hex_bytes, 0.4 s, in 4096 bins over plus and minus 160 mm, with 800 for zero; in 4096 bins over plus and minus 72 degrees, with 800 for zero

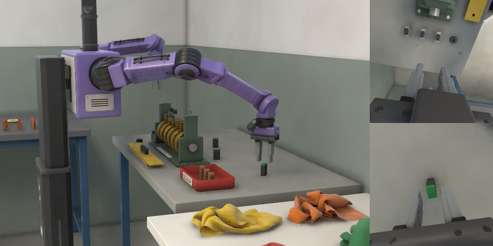R 294 472 1914, 0 100 0, -85 0 53, 34. L -141 275 2558, 0 100 0, -95 0 -30, 30. Base. Camera 1356, 0 17 98, 100 0 0

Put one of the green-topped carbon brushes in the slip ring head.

8077FD8C87FB7F77FCA2F800800800800800800AF5800800800
